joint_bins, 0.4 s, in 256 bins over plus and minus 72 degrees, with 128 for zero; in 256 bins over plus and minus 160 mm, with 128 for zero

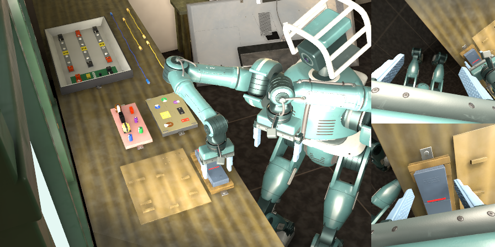R joints 115 55 -113 123 -79 81 10, 372 -214 48, 0 0 -100, 82 -57 0, 80. L joints 140 10 -108 75 138 -98 60, 416 19 302, 0 0 -100, 0 -100 0, 110. Torso joints 254. Base. Camera 1337 416 1241, -60 -47 -64, -57 82 -6

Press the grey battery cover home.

139 131 137 131 142 141 130 232 128 128 128 128 128 128 128 255 128 128 128 128
